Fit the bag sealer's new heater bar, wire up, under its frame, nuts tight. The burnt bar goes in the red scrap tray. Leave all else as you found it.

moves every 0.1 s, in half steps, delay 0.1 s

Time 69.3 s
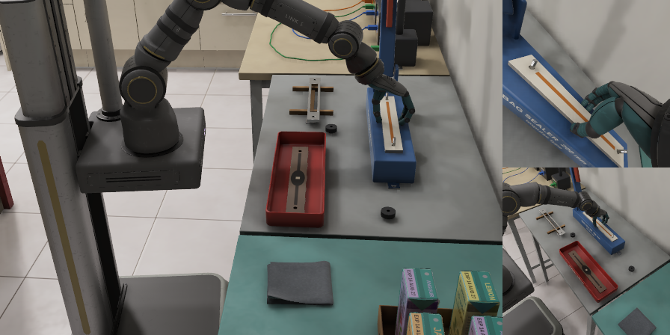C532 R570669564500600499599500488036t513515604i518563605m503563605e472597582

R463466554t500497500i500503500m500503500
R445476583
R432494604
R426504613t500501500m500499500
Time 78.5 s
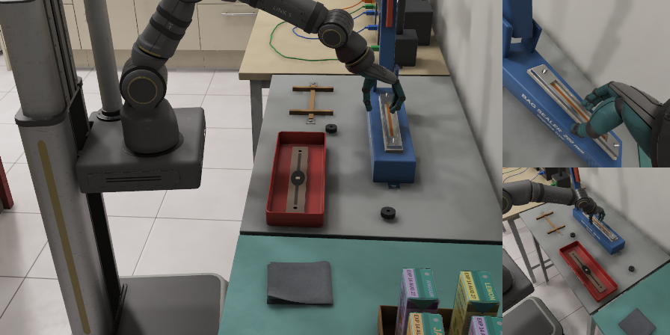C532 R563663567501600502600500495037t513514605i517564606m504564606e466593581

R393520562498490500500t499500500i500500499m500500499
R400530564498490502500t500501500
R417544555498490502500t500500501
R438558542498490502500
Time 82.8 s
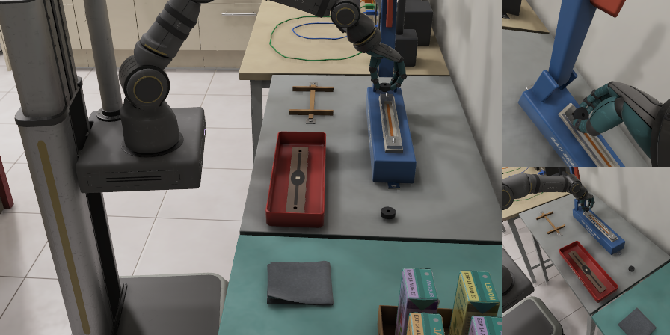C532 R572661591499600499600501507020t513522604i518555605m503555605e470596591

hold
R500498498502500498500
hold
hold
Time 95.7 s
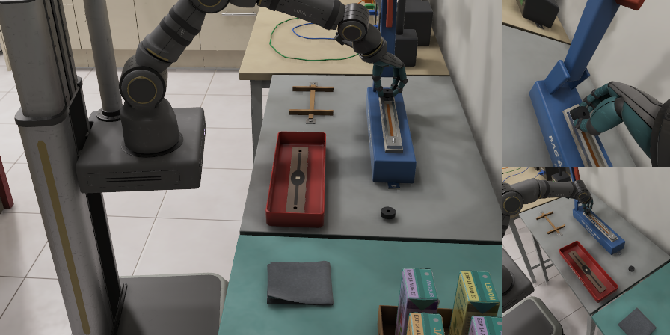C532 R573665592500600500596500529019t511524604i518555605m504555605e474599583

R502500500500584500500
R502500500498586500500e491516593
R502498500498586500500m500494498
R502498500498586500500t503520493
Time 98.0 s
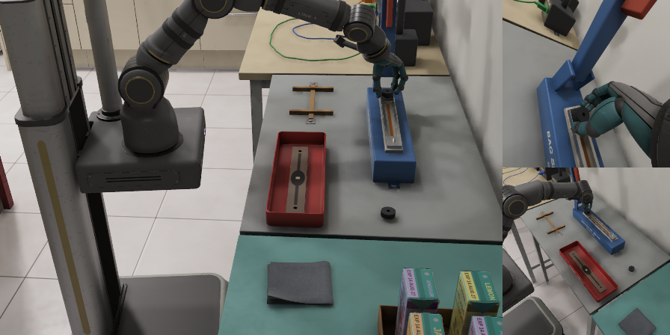C532 R573665592499600499581501559031t513518604i518561606m503561605e477602579

Rt500505500i500494500m500495500
Rt500499500i500494500m500495500
R500502498i500499500m500495500
Rt500506498i500496498m500499499
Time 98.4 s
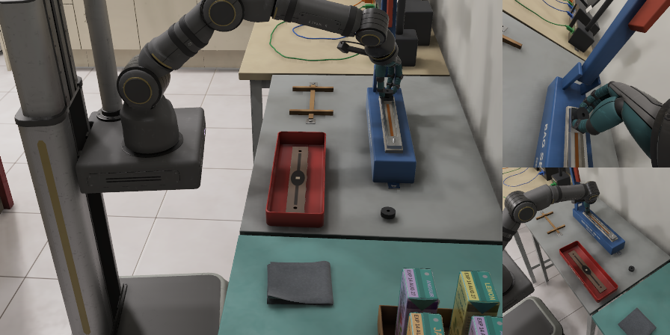C532 R573665592500600500566500576022t513521605i518555606m504556605e481606575

Rt500515496i500491497m500498498
Rt501522493i499486495m500495497
Rm500494498
Ri499486495
R502500498500514500500
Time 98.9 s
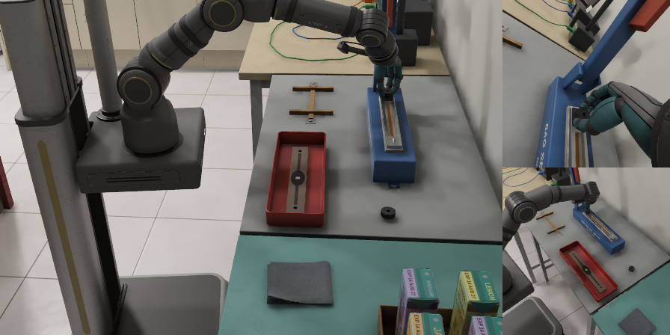C532 R573665592500600500566500575019t514523604i517555605m503555605e481606575

R502500498500538500500
R502500498500562500500
R502500498498578500500
R502500498500584500500
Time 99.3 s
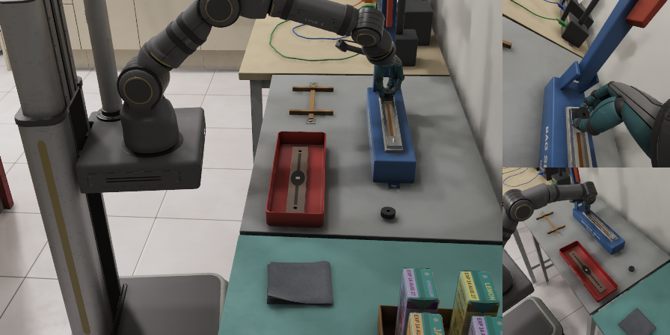C532 R573665592500600500576500565019t513523604i518554605m503555605e478603577

R502500498500586500500
R502500498500584500500
R502500498498584500500
R502500496498584500500
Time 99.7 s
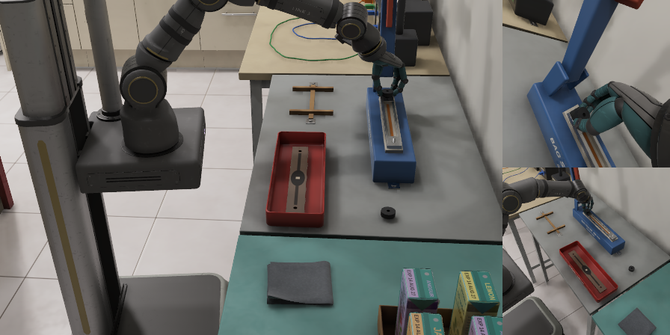C532 R573665592499600500597501524019t513523604i518554605m503555605e473598586

R502500496500586498500
R500500496500586498500
R500498496500586498500
R500498496498572500500
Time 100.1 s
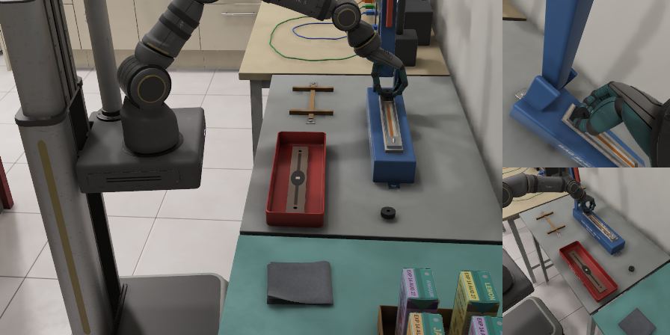C532 R573665592500600500598500478019t513523604i518554605m503555605e471599598

R500498496498548500500
hold
R498500496500508500500
hold
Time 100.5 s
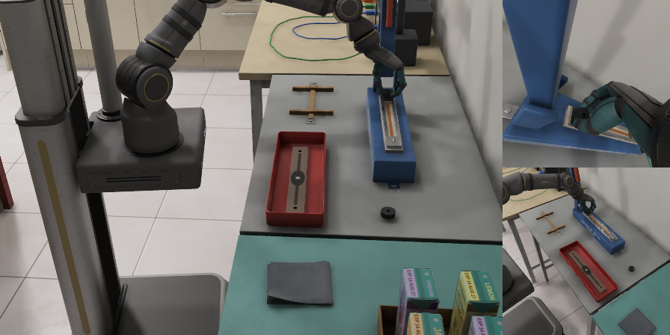C532 R573665592500600499586499449019t513523604i518554605m503556605e472604607

hold
R498498496t501514496i500490497m500495498
R498498496502494502500t500505499i500496499m500498499
R498498496502460502500t500499500i500501500m500501500
R498500496502422502500t500499500i499501500m500501500
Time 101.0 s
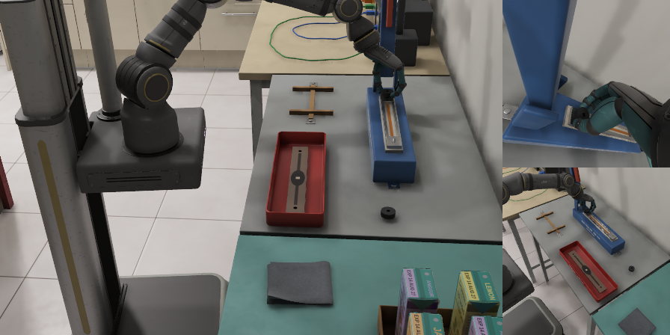C532 R573665592501600499586499449020t513523604i518554605m503556605e472604607

R498500496500392502500t500499500i499502500m500502500
R498500498500378500500t499498500i500502500m500503500
R498498500500372500500t499496500i500504500m500504500e517490387
R498494502502370498500i500504499
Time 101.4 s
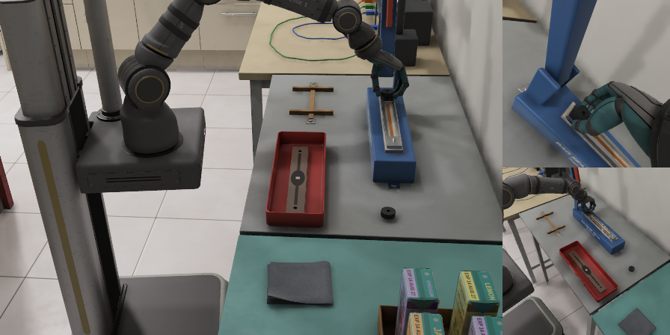C532 R573666591498600499600502501026t513520604i518559606m503559605e472599594

R500492502504370498500i500503499m500502500
R500492502506376498500t500504500i500496500m500497500
R500494500506408498500t500506500i500501500m500495500
R500496500
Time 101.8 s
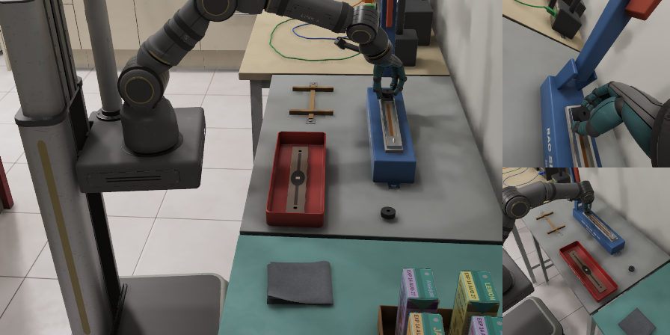C532 R573666592499600498577502564028t513519604i518560605m503559605e477602579

Rt500505500m500495500
Rt499500500i500499500m500499500
Rt500507498i500494500m501497499
Rt501515495i500489498m501495497
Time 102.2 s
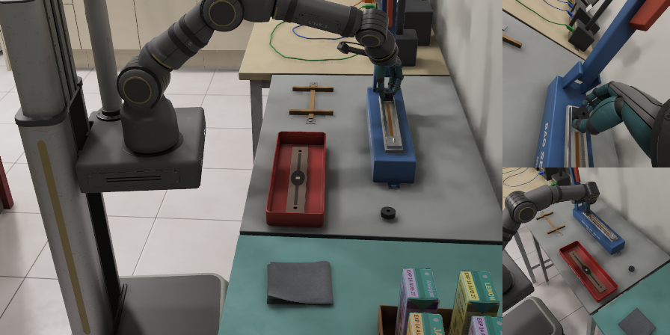C532 R573665592500600500566500575025t513522605i518562605m503557606e481606575

Rt502520493i500488497m501493497
Rt501515495i500493498m500494498
Rt500512497i499495499
Rt501515496i499493499m500492498
Rt501518494i499491498
R500498500500504500500t501513496i500495499m501494498
R500498500500526500500
R502498500500550500500
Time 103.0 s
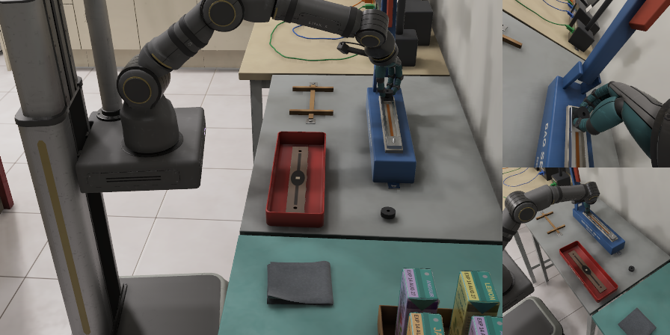C532 R573665592500600500566500575020t513524604i518557605m503556605e481606575

R502498500500572500500
R502498500500580500500t501515496i499494499
R502498500500584500500t502517495i499493498m500493497
R502498500500584500500t503519494i499492498m500492497
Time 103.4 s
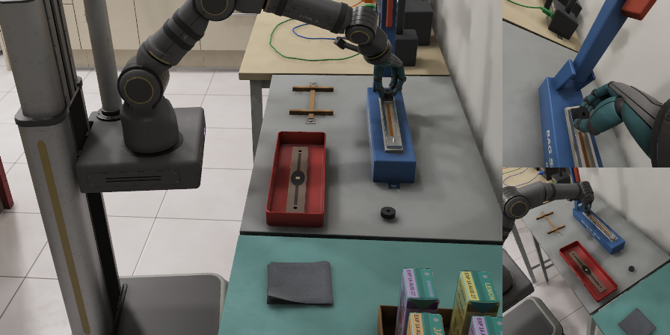C532 R573665592500600500586500551021t512523604i518557605m504557605e476600579

R502500500498586500500t504520493i499491497
R502500498498586500500
R502500498498586500500t506520493
R502498498500586498500
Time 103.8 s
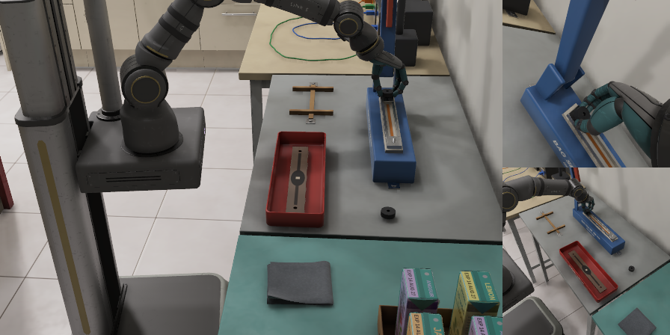C532 R573666592499600500600501507020t510524604i518556605m504556605e472598590

R502498498500586498500
R502496498498582498500e505540584
R502496500498560498500
Rt508519494
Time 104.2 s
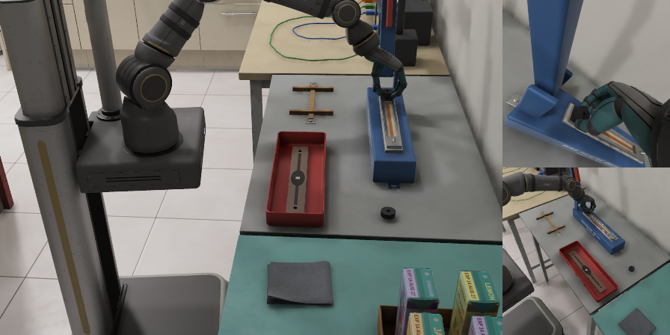C532 R573666592500600501592501462019t510524604i518556605m504556605e472601603

hold
R502498498t511519493
hold
hold
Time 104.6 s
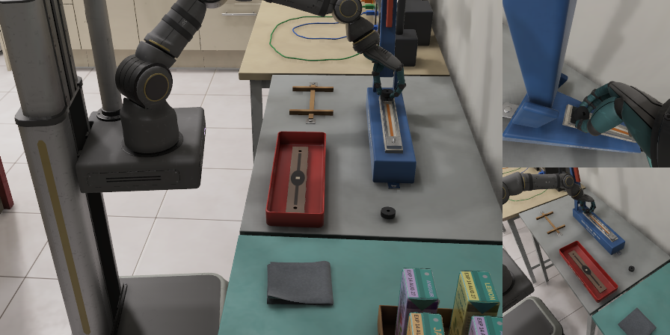C532 R573666592500600499586499449019t509524604i518556605m504556605e472604607

R502496498t506510498i499496499m500496499
R502496498502494500500t499500500i500499500m500501500
R502498498502462502500t499499500i500501500
R500500500502424502500t500499500i500502500m500502500
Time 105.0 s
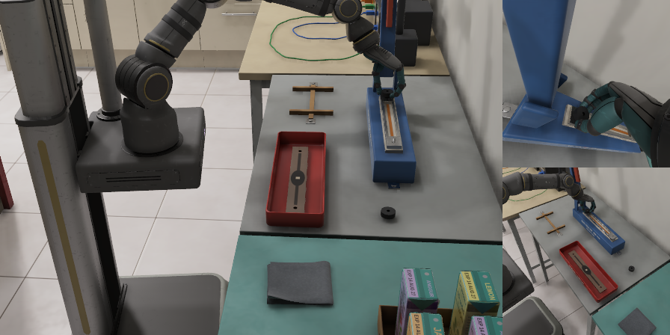C532 R573665592500600499586499449021t509523604i518556605m504556605e472604607

R498500498502394502500t501499500i500503500m500503500
R498498498500380500500t500498500i500503500m500503500
R498496500500374498500t500497500i500504500m500504500
R500494500502372498500i500502500
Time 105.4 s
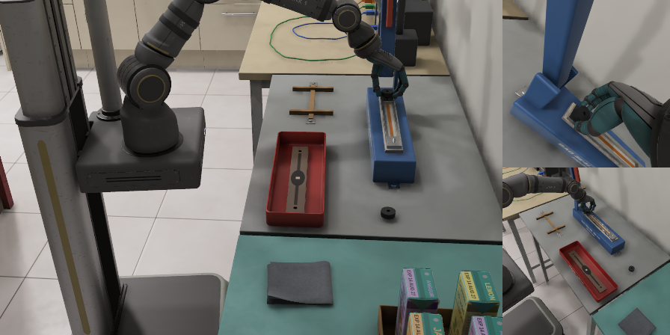C532 R573666592498600500600502493026t509521604i518560605m504559605e472598594

R500492500504372498500t502497500
R502494498504378498500t504504500i500498500m500497500
R500496498504410498500t504505500i500496500m500495500
R500500498504448498500m500495500
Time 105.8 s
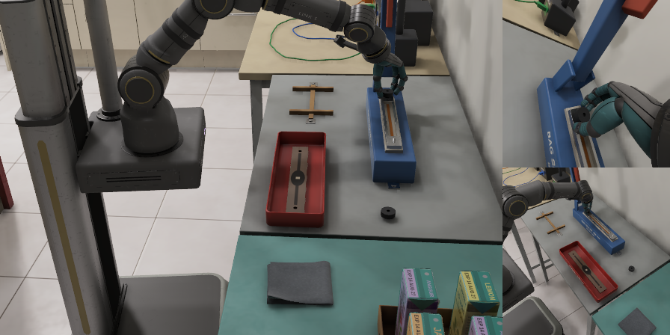C532 R573665592499600499581501558030t510519604i518561605m504561605e477602578

Rt501499500i500497500m500495500
R500500500502494500500i500497500m500495500
Ri500497501m500499500
Ri500497500
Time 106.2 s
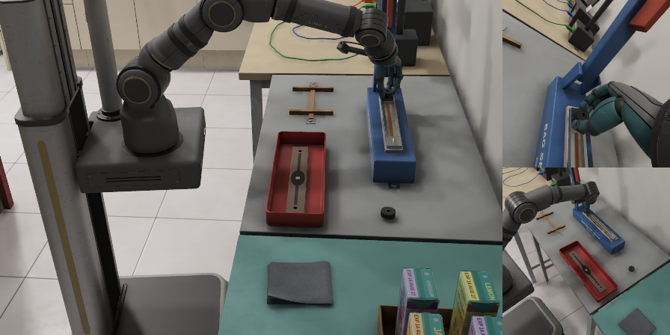C532 R573665592501600500566500575024t513521604i518558605m504556606e481606574

Ri500496500
Rt500501500i499499500m500498500
Rt500507499i499495499m500496499
Rt500510498i499494498
R500500498500514500500t500510498i500493498m500496498
R500500498500538500500t501511497i500492497m500495498
R500500498500562500500t501513497i500491497
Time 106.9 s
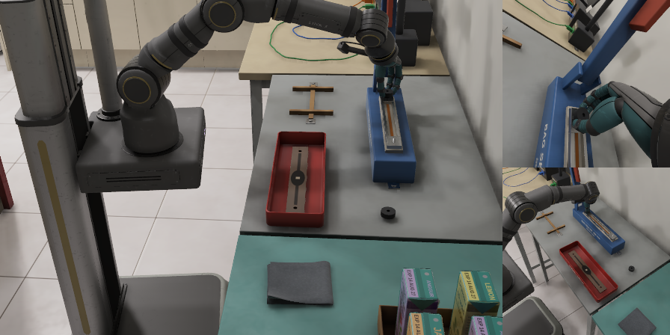C532 R573665592500600500566500575020t513522604i518554605m503555605e481606574

R500500498500578500500m500494498
R502498498500584500500t503515496i499491498
R502498496500586500500t505517495i498490497m500492497
R502498496500576500500t507518494i498489496m501490496
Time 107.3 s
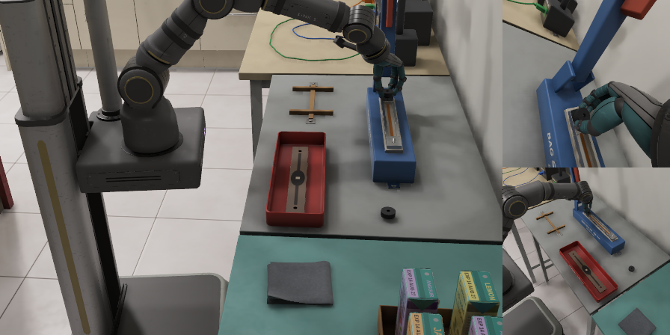C532 R573665592500600500589500546020t509522604i519553605m503556606e475600580

R502498496500560500500t509518494
R502498494500544500500
R500498494498534500500e492502541
R500500498500490500500
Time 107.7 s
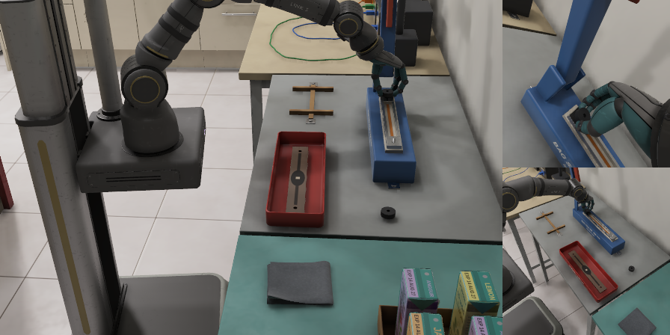C532 R573665592500600500599500514019t508523604i519553605m504556606e472598588

Rt511518494
hold
hold
hold
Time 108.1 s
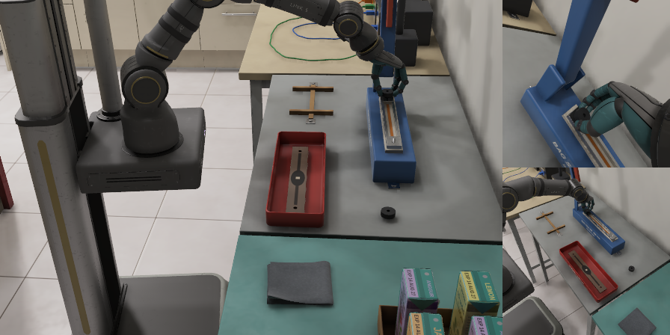C532 R573666592500600501599500515019t510523604i519553605m504556605e472598588

R500498498t506510497i499494498m500495498
R500496498t500501500i500499500m500499500
Rt500499500i500501500m500501500
Rt500499500i500502500m500502500
Rt501498500i500502500m500502500
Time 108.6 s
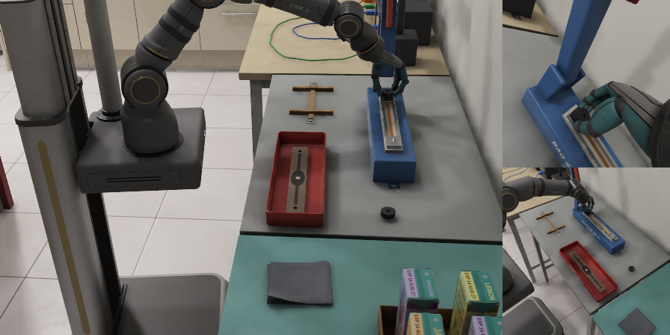C532 R573665592500600501599500516022t509521604i519554605m503557606e472598587

Rt500498500i500502500m500502500
R500496500t501494500i499508500m500506500
R500492498t502495501i499510500
R497476486500504500500i499507500
